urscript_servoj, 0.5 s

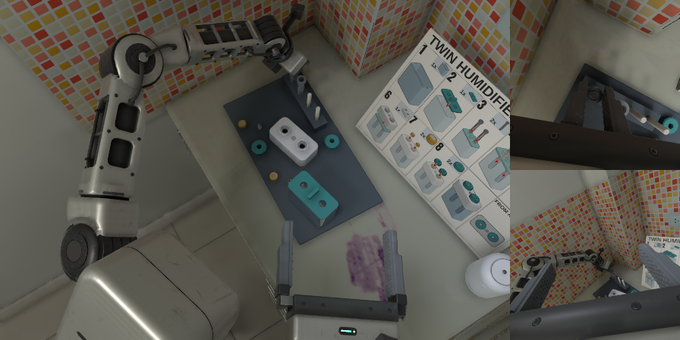R joints 80 12 -33 122 -118 71 41, 363 80 544, 40 91 -10, 89 -41 -17, 110. L joints -62 119 26 69 -69 40 19, 517 562 107, 36 15 -92, 37 -93 0, 21. Torso joints 470. Base. Camera 258 -7 1108, 8 34 -94, 93 -36 -5
servoj([1.3905, 0.2098, -0.5766, 2.1229, -2.0641, 1.2464, 0.7081]) # right
rq_move(0) # right
servoj([-1.0763, 2.0720, 0.4567, 1.1974, -1.2012, 0.6909, 0.3330]) # left
rq_move(207) # left
set_torso([0.470])
set_base([0.000, 0.000, 0.0000])

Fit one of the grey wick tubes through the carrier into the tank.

servoj([-0.8873, 2.0440, 0.4382, 1.2293, -1.2099, 0.8386, 0.2628]) # left
rq_move(221) # left
set_base([0.000, 0.000, 0.0002])
